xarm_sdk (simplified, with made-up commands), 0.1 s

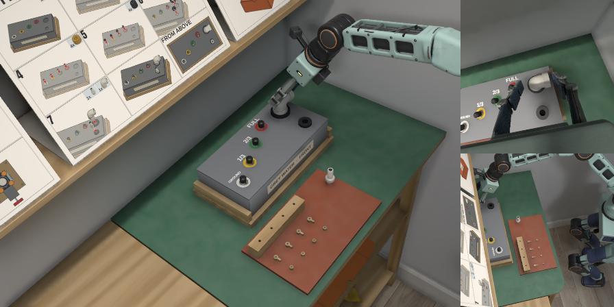R 767 112 960, 50 19 -85, 35 -94 0, 74. Base. Camera -160 704 1871, 64 -28 -71, -49 -87 -10
arm.set_servo_cartesian([767.2, 111.7, 959.5, 180.0, -32.2, 20.6])
arm.set_gripper_position(455)
base.move(0.0, 0.0, 0.0)

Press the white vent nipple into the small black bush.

arm.set_servo_cartesian([733.2, 113.0, 982.5, 179.8, -31.7, 20.7])
arm.set_gripper_position(208)
base.move(-0.1, 0.0, 0.0)
